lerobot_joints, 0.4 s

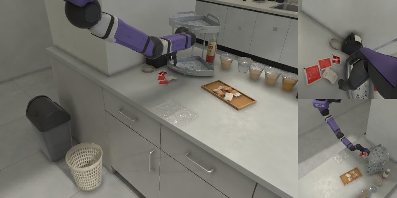R joints 40 50 44 -66 -54 -5, 601 -276 967, 6 -10 -99, 87 50 0, 60, tips 15 10 122, 21 85 123, 4 85 123, -12 85 120, -28 87 105. Torso joints 359. Base. Camera -834 -323 1609, 84 11 -54, 13 -99 0
{"j1.pos": 40.1, "j2.pos": 50.1, "j3.pos": 43.5, "j4.pos": -66.2, "j5.pos": -54.1, "j6.pos": -5.0, "grip.pos": 64, "thumb_x.pos": 14.9, "thumb_y.pos": 10.4, "thumb_z.pos": 121.9, "index_x.pos": 21.2, "index_y.pos": 84.9, "index_z.pos": 123.1, "middle_x.pos": 4.0, "middle_y.pos": 85.3, "middle_z.pos": 122.8, "ring_x.pos": -12.4, "ring_y.pos": 85.3, "ring_z.pos": 119.8, "little_x.pos": -28.0, "little_y.pos": 86.6, "little_z.pos": 105.1, "t1.pos": 358.7, "forward.pos": 0.0, "left.pos": 0.0, "turn_left.pos": 0.0}

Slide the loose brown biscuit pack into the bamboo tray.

{"j1.pos": 40.1, "j2.pos": 50.4, "j3.pos": 44.1, "j4.pos": -67.3, "j5.pos": -54.4, "j6.pos": -3.7, "grip.pos": 65, "thumb_x.pos": 15.0, "thumb_y.pos": 9.8, "thumb_z.pos": 121.6, "index_x.pos": 21.1, "index_y.pos": 85.1, "index_z.pos": 123.1, "middle_x.pos": 4.1, "middle_y.pos": 84.9, "middle_z.pos": 122.9, "ring_x.pos": -12.4, "ring_y.pos": 85.1, "ring_z.pos": 119.8, "little_x.pos": -27.9, "little_y.pos": 86.9, "little_z.pos": 105.3, "t1.pos": 316.9, "forward.pos": 0.1, "left.pos": 0.1, "turn_left.pos": 0.0}
